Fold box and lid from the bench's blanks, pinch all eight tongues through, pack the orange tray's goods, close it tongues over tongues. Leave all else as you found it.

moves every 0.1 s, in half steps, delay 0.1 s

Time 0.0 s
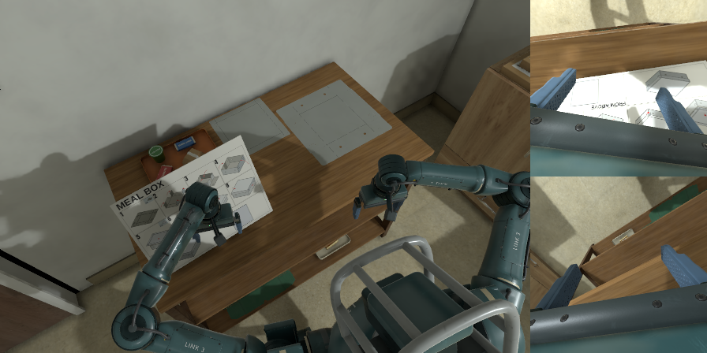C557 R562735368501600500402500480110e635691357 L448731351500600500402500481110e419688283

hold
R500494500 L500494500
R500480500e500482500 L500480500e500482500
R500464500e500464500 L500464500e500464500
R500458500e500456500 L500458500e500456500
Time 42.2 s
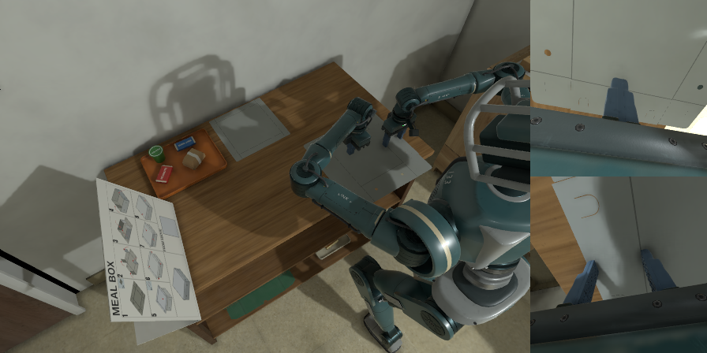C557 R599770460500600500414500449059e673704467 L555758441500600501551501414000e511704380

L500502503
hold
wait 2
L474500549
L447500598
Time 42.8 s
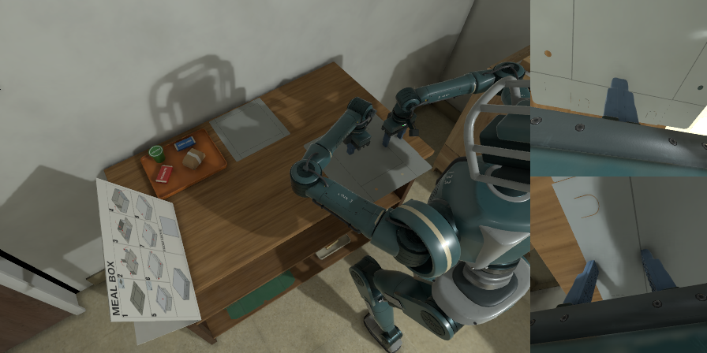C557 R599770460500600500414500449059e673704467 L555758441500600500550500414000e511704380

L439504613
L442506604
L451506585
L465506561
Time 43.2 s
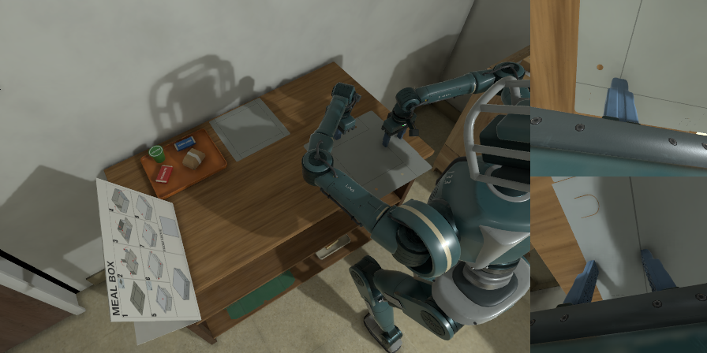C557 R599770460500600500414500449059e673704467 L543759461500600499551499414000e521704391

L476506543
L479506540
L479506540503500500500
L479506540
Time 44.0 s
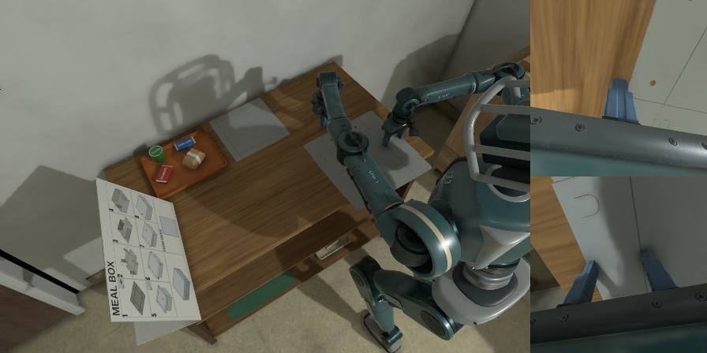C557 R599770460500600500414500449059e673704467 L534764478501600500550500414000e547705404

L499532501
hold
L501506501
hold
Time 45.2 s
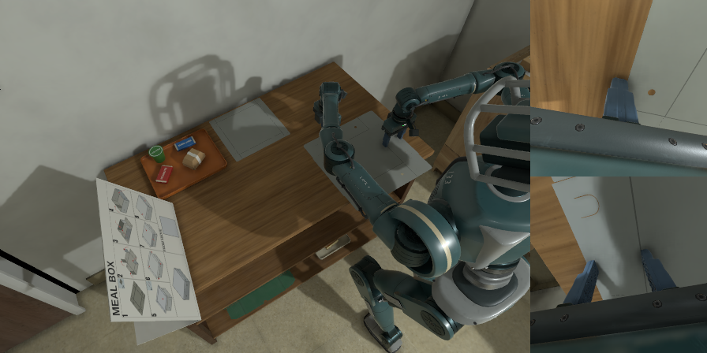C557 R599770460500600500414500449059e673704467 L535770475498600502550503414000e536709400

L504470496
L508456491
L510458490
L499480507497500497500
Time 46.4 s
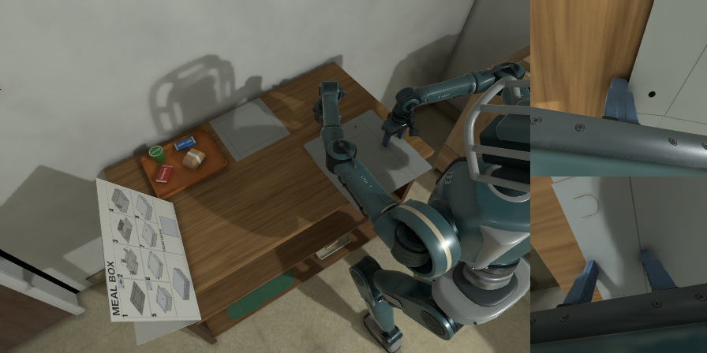C557 R599770460500600500414500449059e673704467 L535770475500600500551501414000e537708400

L511458480
L519456468
L525460458
L533472444496500499500
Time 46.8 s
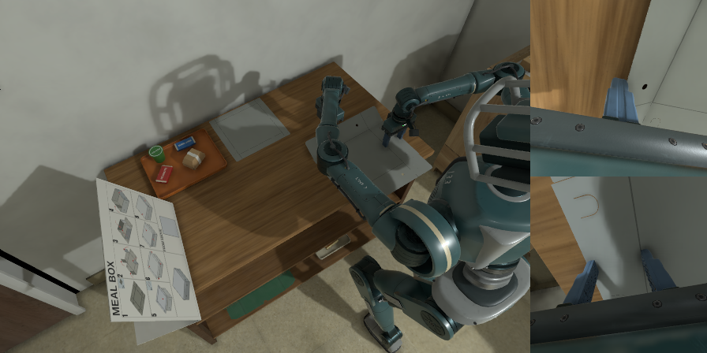C557 R599770460500600500414500449059e673704467 L537761471499600502551502414000e529704396

L540486433
L540502431
L537514434
L532530442
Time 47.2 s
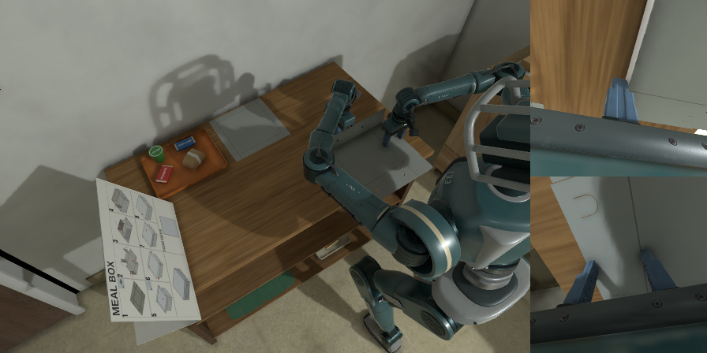C557 R599770460500600500414500449060e673704467 L545756459500600501551501414000e519702388

L525540455
L517544470
L511540480
L505524491
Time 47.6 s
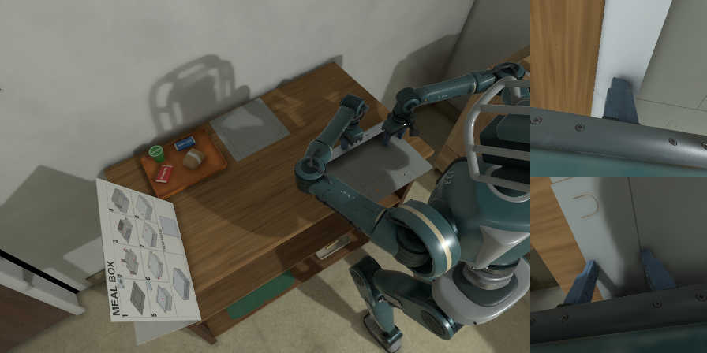C557 R599770460500600500414500449060e673704467 L551763449500600501551501414000e514706384

L503504497
L501474499
L504452493
L512462478
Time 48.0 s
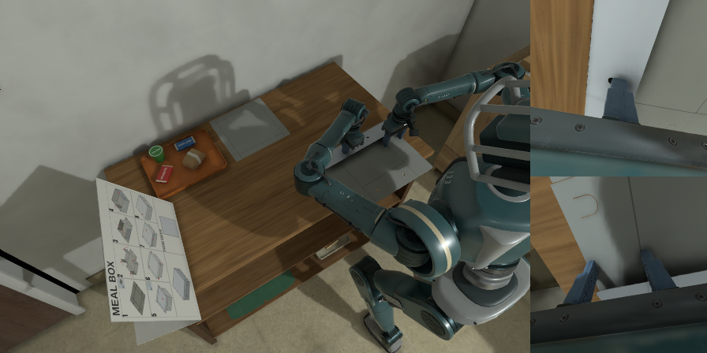C557 R599770460500600500414500449060e673704467 L551764447500600500551500414000e514707383

L520486464
L515500473
L507502490
hold
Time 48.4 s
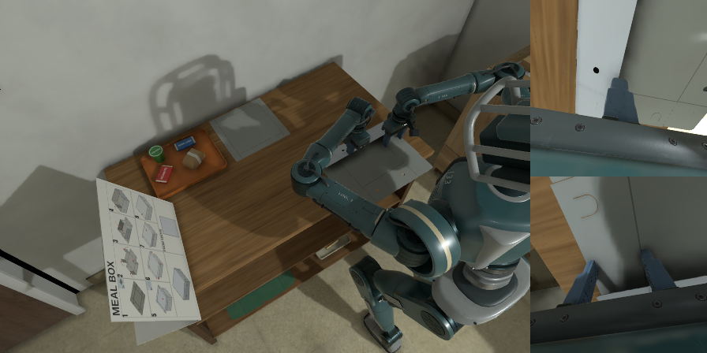C557 R599770460500600500414500449060e673704467 L555759442500600501551501414000e512705381

hold
L503532494500498500500
L505556488500496500500
L504544493
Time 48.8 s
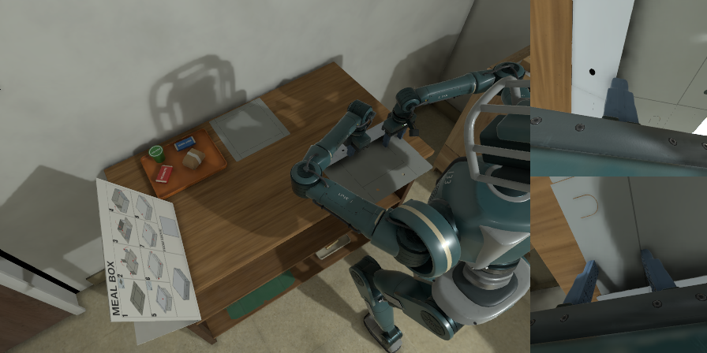C557 R599770460500600500414500449060e673704467 L555763441500600500552500414000e512706381

L497508506
L488474522
L480452533
L476450543
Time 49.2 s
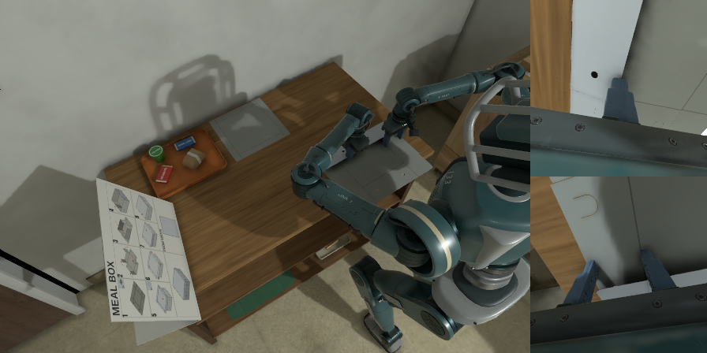C557 R599770460500600500414500449060e673704467 L554763443500600500552500415000e512707381

L471462549
L469478553
L468488552
L479496535
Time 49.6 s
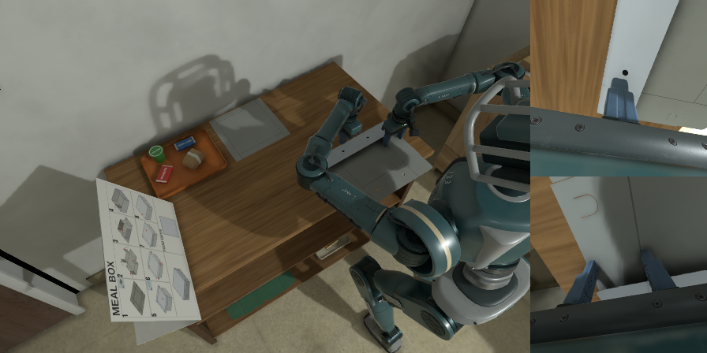C557 R599770460500600500414500449060e673704467 L548756452500600500552500415000e515703385

L493498513
L508496488
L515490475
L509468481
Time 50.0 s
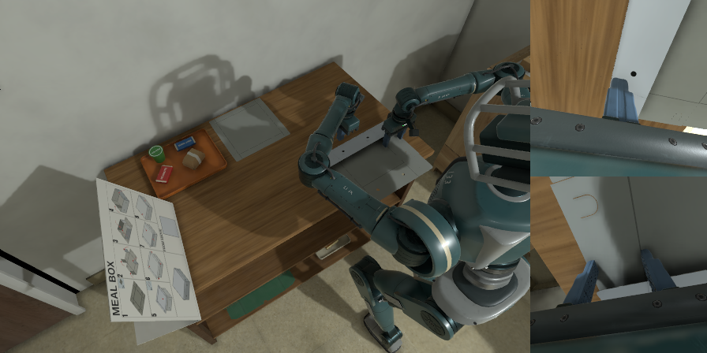C557 R599770460500600500414500449060e673704467 L547755454500600500552500415000e517702387

L508448486
L530456456e484474482
L552478417e472482468
L563492397
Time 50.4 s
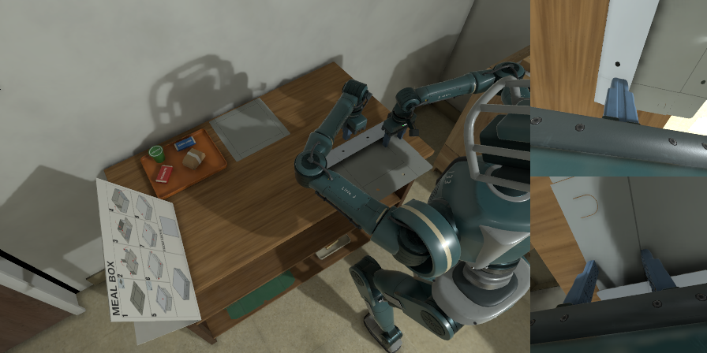C557 R599770460500600500414500449060e673704467 L550747449500600501552501415000e514698384

L564496393497500500500
L567498393
L567502393
L567508393
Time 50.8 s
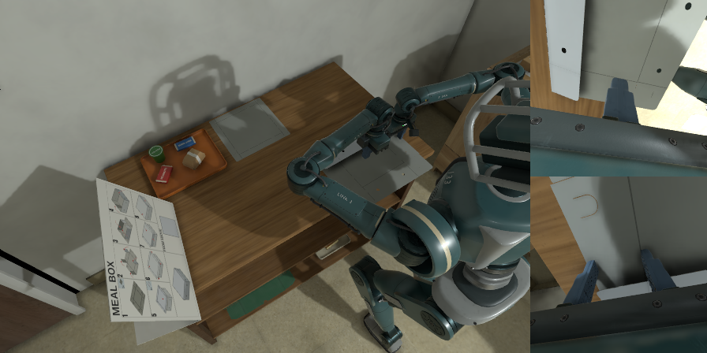C557 R599770460500600500414500449060e673704467 L566745424500600501552501415000e509697377

L565512394
L565516394
L561522401499500501500
L539542438
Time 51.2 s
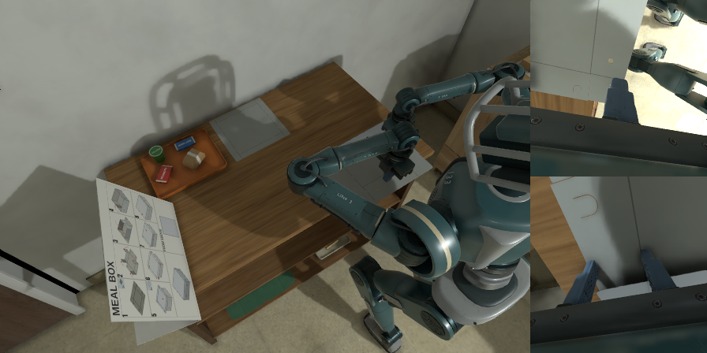C557 R599770460500600500414500449060e673704467 L580747402500600501552501415000e509698378

L515562475
L503572497
L500570500
L500544500
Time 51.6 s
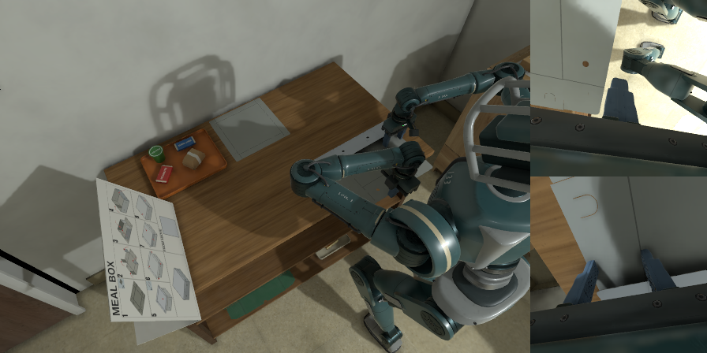C557 R599770460500600500414500449060e673704467 L584760396499600500552501415000e511704380

hold
hold
hold
hold
L500438503
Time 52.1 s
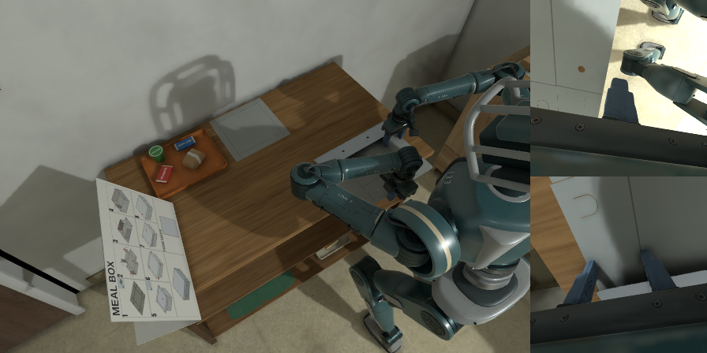C557 R599770460500600500414500449060e673704467 L584764396499600500552500415000e511707380

Re500502500 L496382510e497424500
L476400541
L452454578499500499500
L439486601
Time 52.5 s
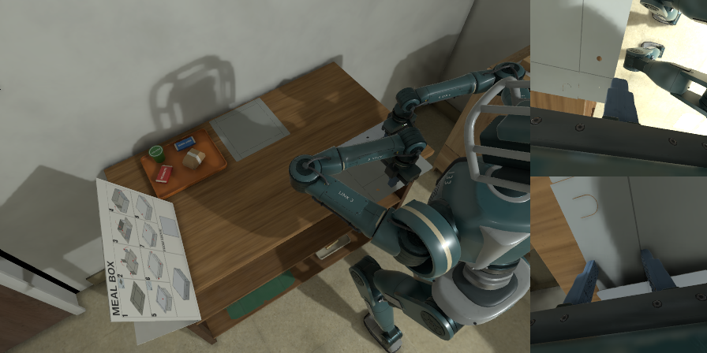C557 R599770460500600500414500449060e673704467 L580747402499600501552501415000e510697379

L436496604
L437502603
L437506603
L439512604
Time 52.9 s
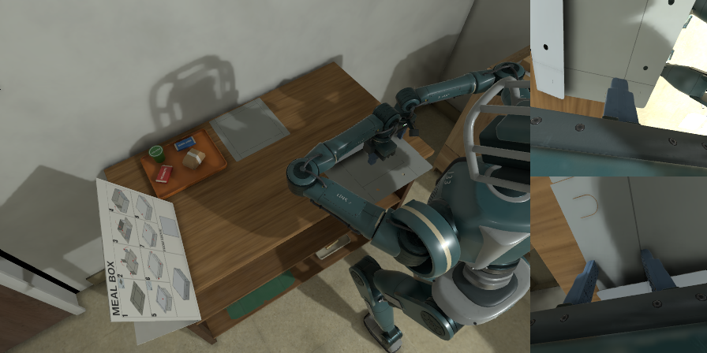C557 R599770460500600500414500449060e673704467 L567746423500600500552500415000e509698377

L443524597
L461562562
L485592525503500500500
L497572503
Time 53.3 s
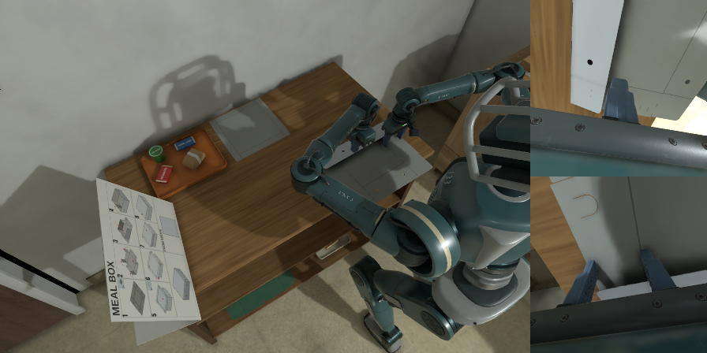C557 R599770460500600500414500449059e673704467 L557755439500600499552499415000e512701381

L500528500
hold
hold
L497526500
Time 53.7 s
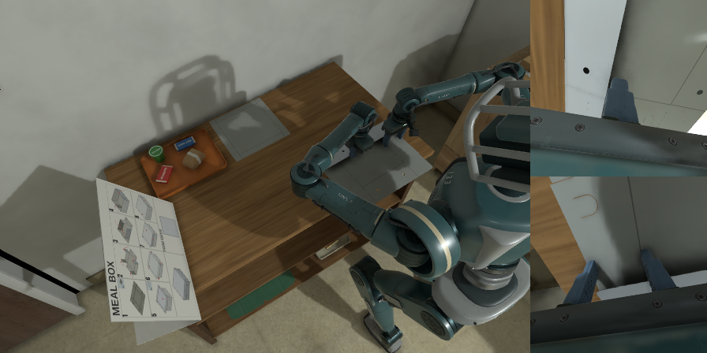C557 R599770460500600500414500449059e673704467 L557761439500600500552500415000e511706380

L493548502
L492538503
L495506509
L487466523e506472511
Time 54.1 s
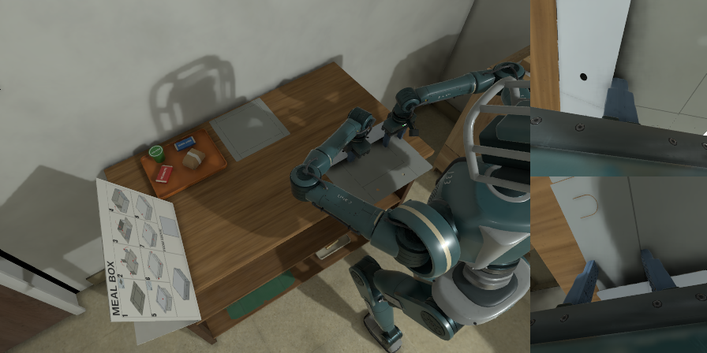C557 R599770460500600500414500449059e673704467 L556768440500600500552500415000e511709380

L477438539e508460512
L471440549
L469460551
L469478553
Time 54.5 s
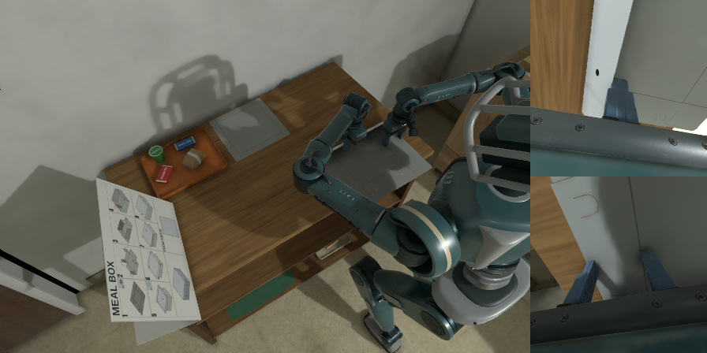C557 R598770460500600501414500450059e673704467 L551757447500600500552500415000e513703382

L469488553
L479494535
L495498512
L507496490
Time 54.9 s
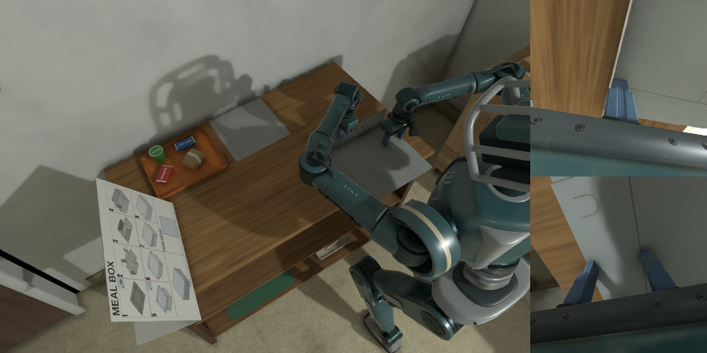C557 R598770460500600500414500450059e673704467 L546755456500600500552500415000e517701387

L513490477
L509470481
L508454486
L530462456
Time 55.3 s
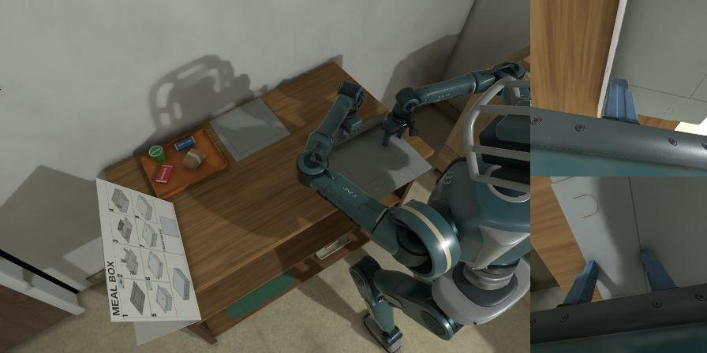C557 R598770460500600501414500450059e673704467 L548750452500600501552501415000e516700385

L554480416
L564492396
L567494393
L567498393
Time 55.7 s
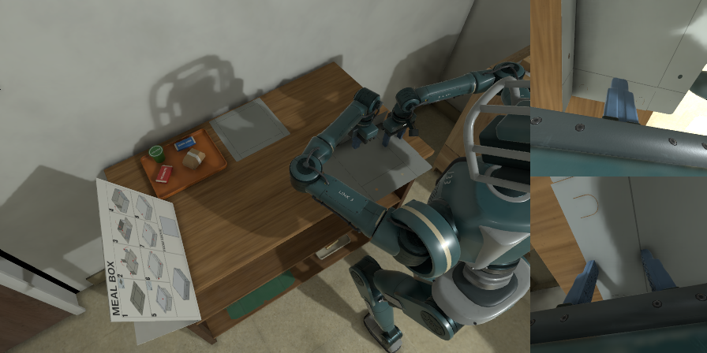C557 R598770460500600501414500450059e673704467 L559745435500600501552501415000e511697380

L564502393497500500500
L567508393
L567514393
L565516394
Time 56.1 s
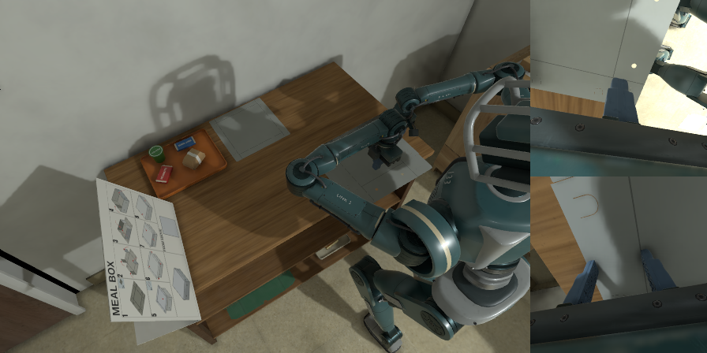C557 R598770460500600501414500450059e673704467 L573746413499600501552501415000e508697377

L561520401
L540540436
Re499504499 L515562475e506530508
L503574497
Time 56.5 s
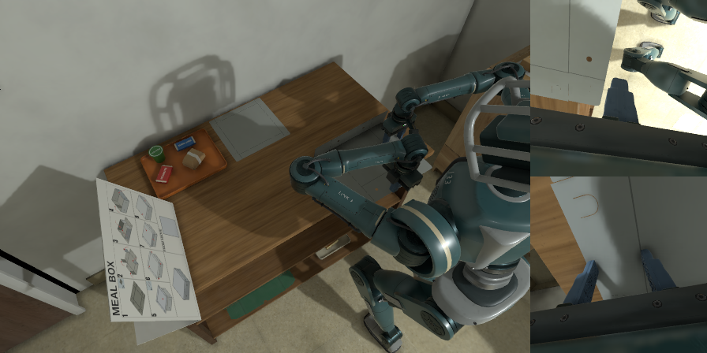C557 R598770460500600501414500450059e673704467 L584752397500600501552501415000e511700380

L501570501
L500544500
hold
hold
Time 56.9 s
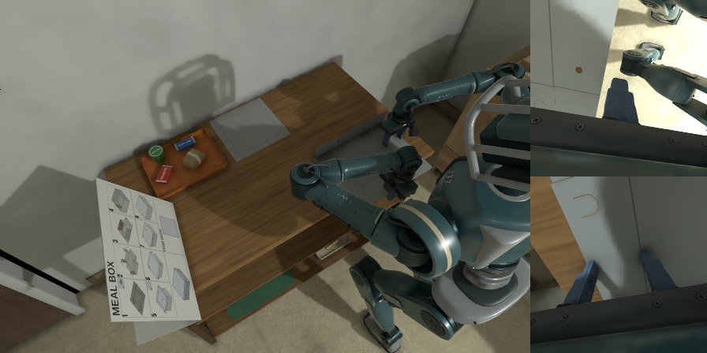C557 R598770460500600500414500450059e673704467 L584764396500600500552500415000e511707380

L500500500
L499506501
L497532509
R500510500 L494554516500502500500
L492542517
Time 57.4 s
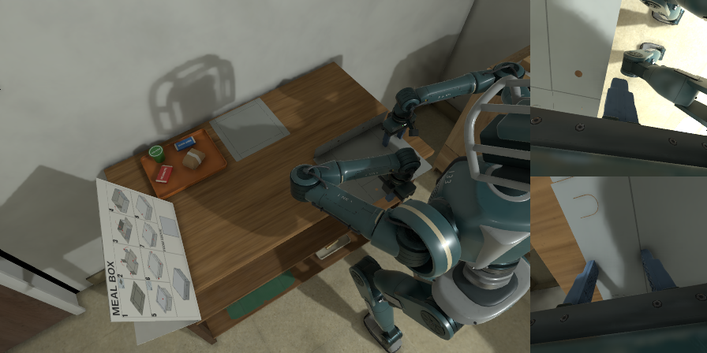C557 R598770460500600501414500450059e673704467 L583768397500600500552500415000e511709379

L492512514
L493478513
L493454513
R501510499 L491446519
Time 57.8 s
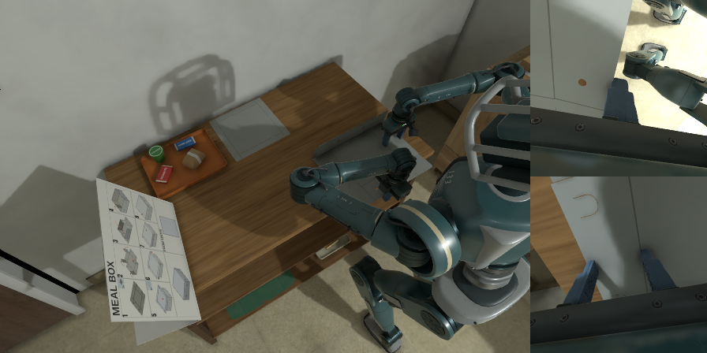C557 R598770460500600501414500450059e673704467 L582769400500600500551500414000e511710379

L488450524
L481454535
L476458546
L468468561
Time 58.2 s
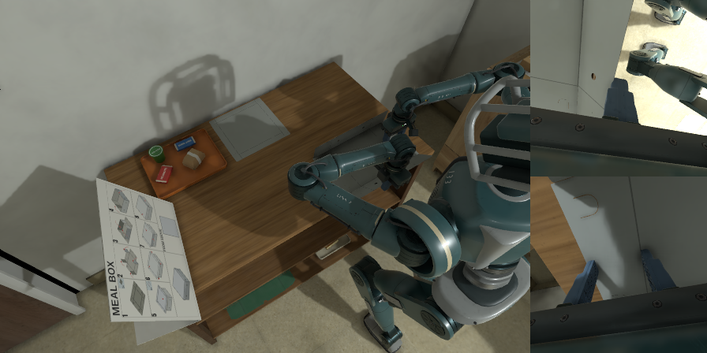C557 R598770460500600501413500450059e673704467 L579758405500600500551500414000e510704378

L461480568
L460494569
L461510565
L467528556
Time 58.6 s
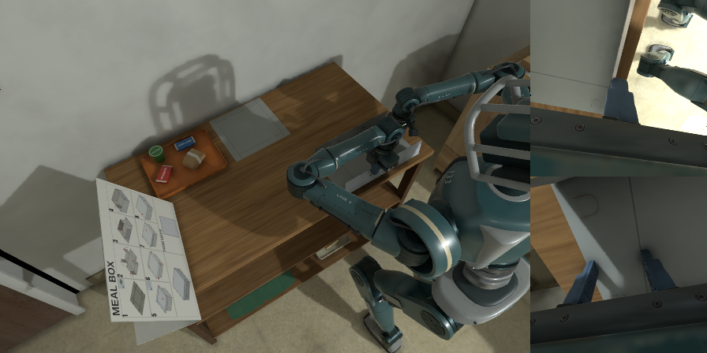C557 R598770460500600501414500450059e673704467 L571755419500600500551500414000e509702377

L473538546
L483540533
L488536522
L493522510
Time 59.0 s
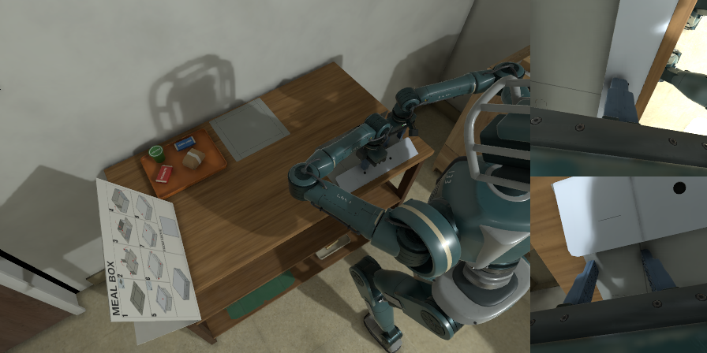C557 R598770460500600501414500450059e673704467 L566763427500600500551500414000e510705378

L499504504
L500474503
L496452507e499468501
L485462525
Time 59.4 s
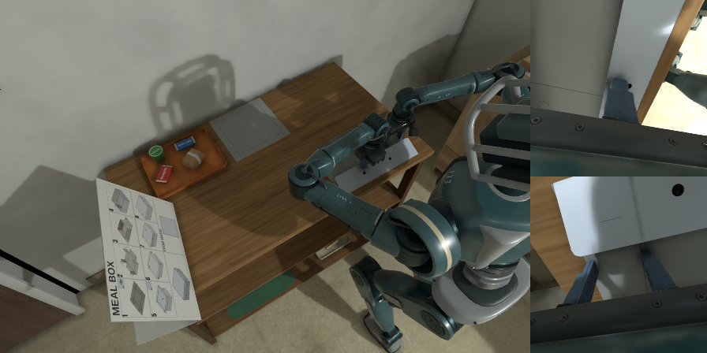C557 R598770460500600501414500450059e673704467 L565761428500600500551500414000e510706379

L477486536
L484498529
hold
hold
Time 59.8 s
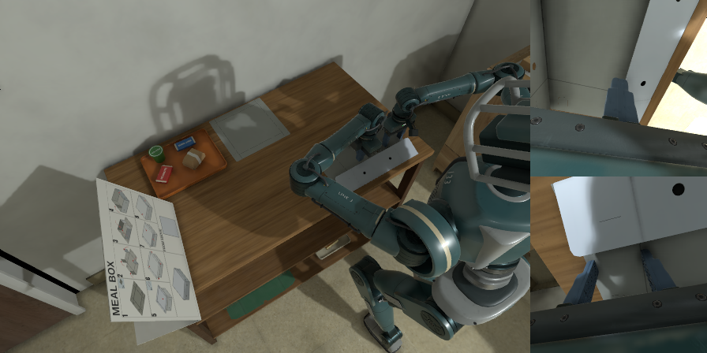C557 R598770460500600501414500450059e673704467 L562758434500600500551500414000e511702380

hold
L496528502
L492550503
L494540500499502499500
L501508496
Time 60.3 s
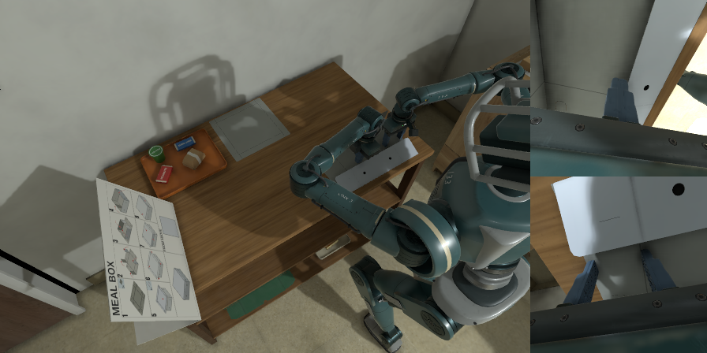C557 R598770460500600501414500450059e673704467 L561763434499600500551500414000e511705380

L512478481
L517460470
L524460459
L529468451
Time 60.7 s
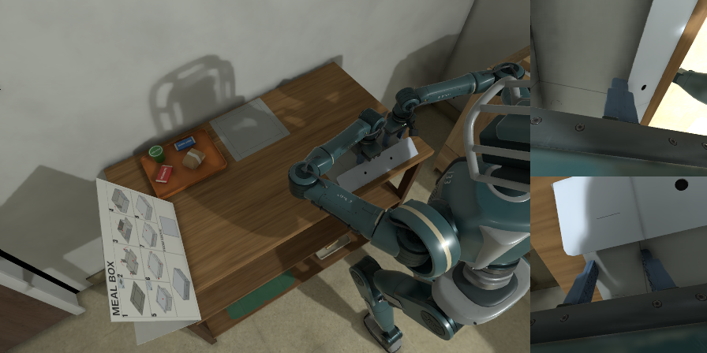C557 R598770460500600501414500449059e673704467 L563760431500600500551500414000e510703378

L532482442
L531490447
L519496465
L505498491
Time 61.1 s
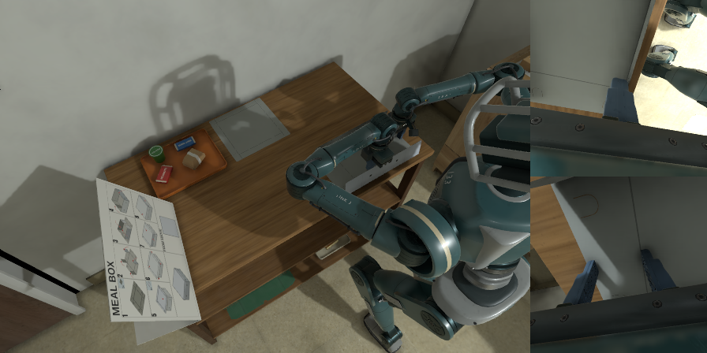C557 R598770460500600501414500449059e673704467 L569755420500600500551500414000e508701377

L493496513
L488488524500500500500
L489470520
L492456506500506500500
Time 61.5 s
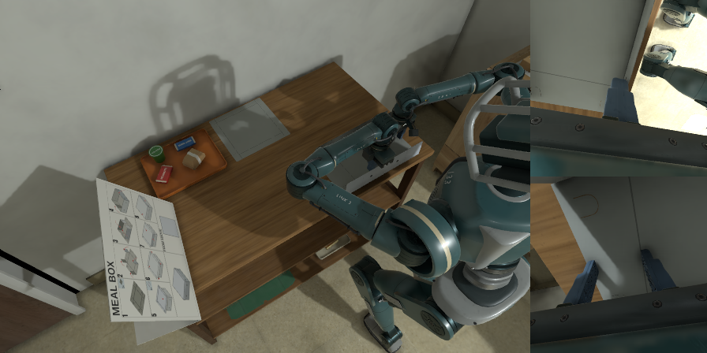C557 R598770460500600501414500449059e673704467 L569753421500600500551500414000e509701377

L485464486500534500500
L475480468501566501500
L469492460501582501500
L466496460500586503500e471500454
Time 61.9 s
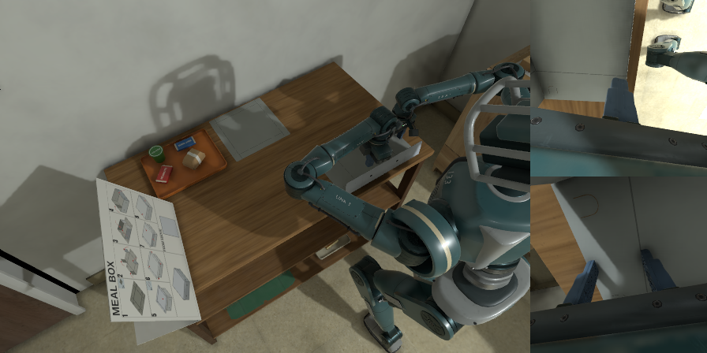C557 R598770460500600501414500449059e673704467 L565746418500600501528501404000e506698373

L466500460499586501500e473496450
L467502462499586501500
L467506459500586503500
L467506462500586503500
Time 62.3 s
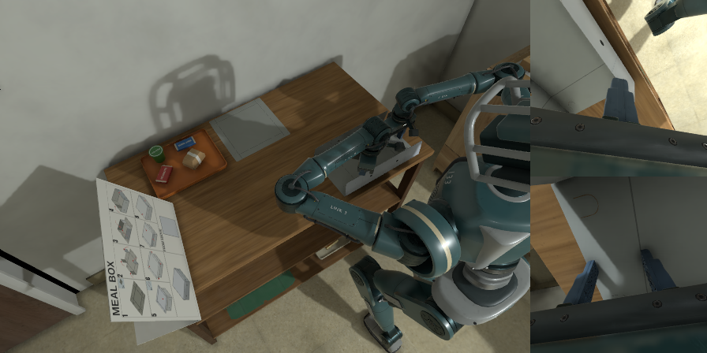C557 R598770460500600501414500449059e673704467 L558746410499600503467502406000e500698363

L467512459499586504500
L469512463499580504500
L481508477500550503500
L493504493499520501500
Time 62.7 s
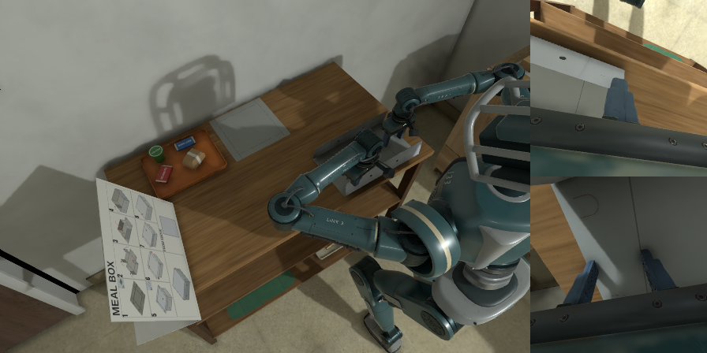C557 R598770460500600501414500449059e673704467 L552748401497600505418501442000e496700351

hold
hold
L501540501500498500500
L503578503
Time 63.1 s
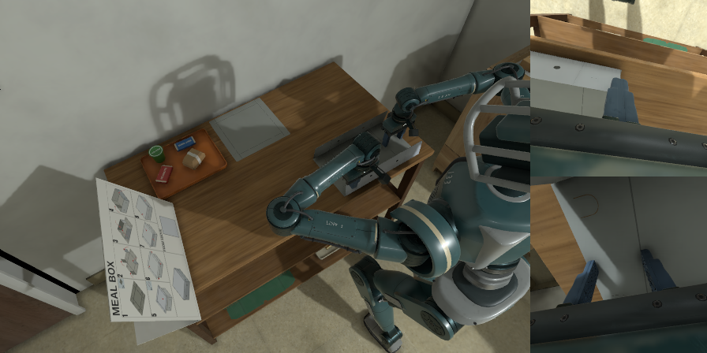C557 R598770460500600501414500449059e673704467 L551748400497600505414500450000e496700350

L503598503e500542497
L502588507503500500500e501534499
L491554527517500499500
L482518549532500497500
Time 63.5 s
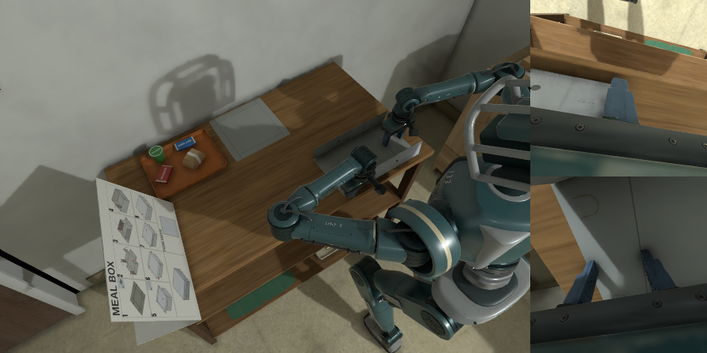C557 R598770460500600501414500449059e673704467 L551766401497600505414500449000e496708350

L485498560538500486500
L497496562533502470500
L508498565520504458500
L518498566503506453500
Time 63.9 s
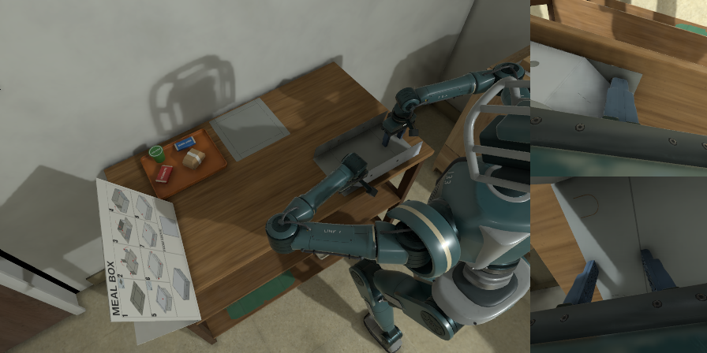C557 R598770460500600501414500449059e673704467 L549768412507596528415520452000e495711342

L532498560481508458500
L543498548465510467500
L549498532457510487500
L549498518458508504500
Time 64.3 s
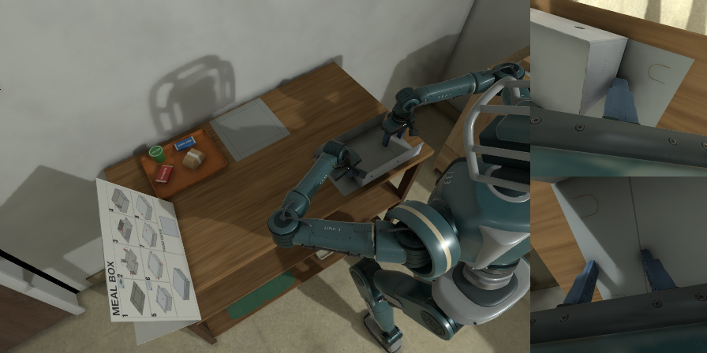C557 R598770460500600501414500449059e673704467 L555768424536592517422540452000e497714351

L547498505465506520500
L541502497476504529500e541474582
L536504490487502534500e538468568
L534502490497502533500e533472553
